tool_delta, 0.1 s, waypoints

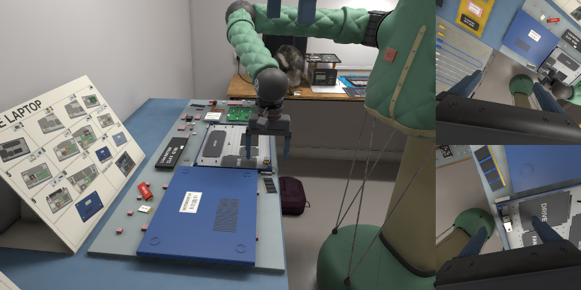R 136 420 788, 0 100 0, -99 0 13, 95. L 99 22 474, 0 100 0, -18 0 98, 110. Base. Camera 467, -1 44 90, 100 1 0

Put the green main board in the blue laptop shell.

R493501478500500500500 L500500500500500500500 B500500500
